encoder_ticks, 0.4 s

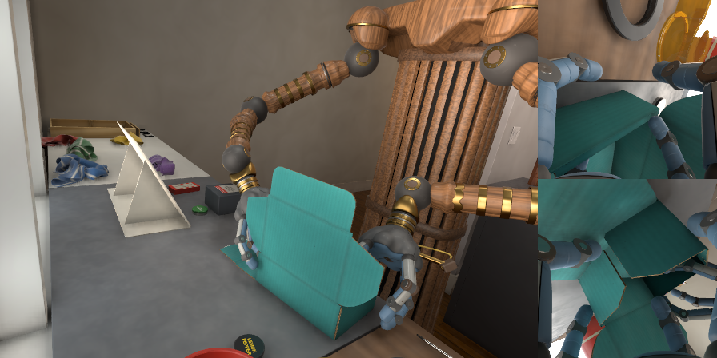R joints 41 60 -105 92 98 -47 -60, 608 57 916, -11 71 -69, -11 69 72, 94, tips 0 -54 178, 95 3 178, 0 60 179, -83 -1 179. L joints 76 63 -132 129 -5 -82 -38, 574 314 926, 68 25 -69, 20 84 50, 87, tips 0 53 179, 53 0 179, 2 -54 179, -55 -1 179. Torso joints 476. Base. Camera 1061 598 1323, -57 -77 -29, -82 56 11
2518,2728,856,3091,3166,1508,1360,94,0,-54,178,95,3,178,0,60,179,-83,-1,179,2909,2762,548,3514,1994,1116,1619,87,0,53,179,53,0,179,2,-54,179,-55,-1,179,476,0,0,2048

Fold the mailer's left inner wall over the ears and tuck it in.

2517,2727,857,3088,3167,1508,1359,99,0,-59,179,91,3,179,0,60,179,-83,-1,179,2905,2751,558,3500,2023,1108,1617,86,0,53,179,53,0,179,0,-53,179,-33,-10,173,475,0,0,2048
